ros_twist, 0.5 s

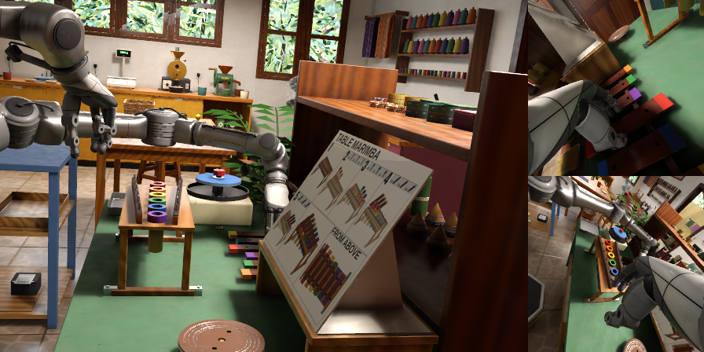R 505 58 336, -1 -1 -100, -8 100 -1, 50, tips 13 18 134, 25 84 135, 7 84 135, -11 44 71. L 652 600 54, 0 -1 -100, -61 79 -1, 43, tips 14 -21 134, 25 -81 136, 6 -81 135, -10 -44 72. Base. Camera 1225 -683 521, -42 88 -21, 89 44 9

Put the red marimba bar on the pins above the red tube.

right_twist: {linear: {x: 0.000, y: -0.001, z: 0.000}, angular: {x: 0.00, y: 0.00, z: 0.00}}
right_gripper: {position: 0.050}
right_thumb: {thumb_x: 0.000, thumb_y: 0.000, thumb_z: 0.000}
right_index: {index_x: 0.000, index_y: 0.000, index_z: 0.000}
right_middle: {middle_x: 0.000, middle_y: 0.000, middle_z: 0.000}
right_ring: {ring_x: 0.000, ring_y: 0.000, ring_z: 0.000}
left_twist: {linear: {x: -0.001, y: 0.001, z: -0.014}, angular: {x: 0.01, y: 0.00, z: -0.01}}
left_gripper: {position: 0.044}
left_thumb: {thumb_x: 0.000, thumb_y: 0.000, thumb_z: 0.000}
left_index: {index_x: 0.000, index_y: 0.000, index_z: 0.000}
left_middle: {middle_x: 0.000, middle_y: 0.000, middle_z: 0.000}
left_ring: {ring_x: 0.000, ring_y: 0.000, ring_z: 0.000}
cmd_vel: {linear: {x: 0.000, y: 0.000}, angular: {z: 0.000}}
